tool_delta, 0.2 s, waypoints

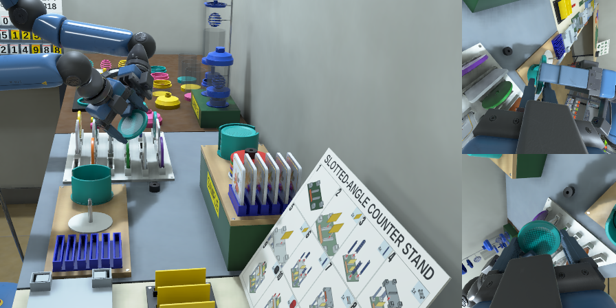R -219 475 1386, 46 71 53, -47 71 -53, 84. L -228 466 1419, -3 61 -79, -47 -71 -53, 19. Base. Camera 630, 2 37 93, 100 -5 0

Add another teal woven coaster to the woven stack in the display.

R500500500500500500490 L501500500500500500503 B500499500
